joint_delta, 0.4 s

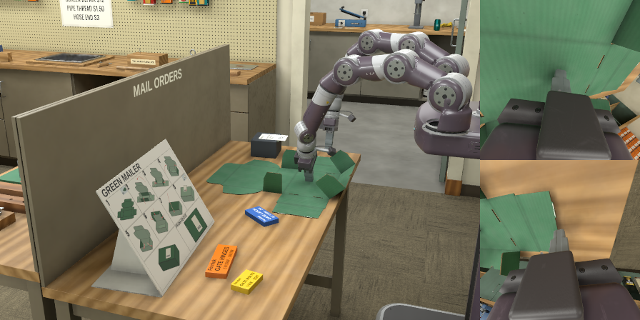R joints 20 62 15 75 23 35 -42, 494 -295 46, 0 24 -97, 3 -97 -24, 0. L joints -14 67 20 66 51 30 -32, 506 -12 16, 0 -41 -91, 0 -91 41, 0. Torso joints 788. Base. Camera 94 1822 752, 33 -88 -34, -94 -35 -1

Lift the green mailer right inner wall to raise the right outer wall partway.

R468517505506366414642500 L498511500493501501500500
